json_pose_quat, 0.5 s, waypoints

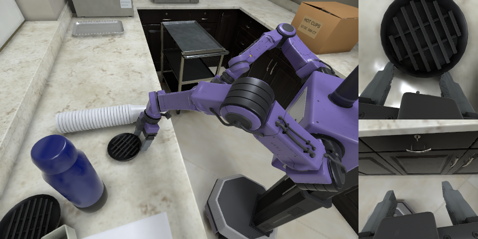R 469 -15 79, 34 46 -82, 81 -58 0, 77. L 624 315 20, 22 34 -91, 84 -55 0, 77. Camera 302 627 636, 29 -61 -74, -86 -50 7
{"right": {"position": [0.469, -0.015, 0.079], "rotation": [0.136, -0.848, -0.438, -0.268], "gripper": 0.077}, "left": {"position": [0.624, 0.315, 0.020], "rotation": [0.097, -0.861, -0.465, -0.183], "gripper": 0.077}}

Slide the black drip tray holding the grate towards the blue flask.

{"left": {"position": [0.676, 0.395, 0.020], "rotation": [0.097, -0.860, -0.465, -0.185]}}
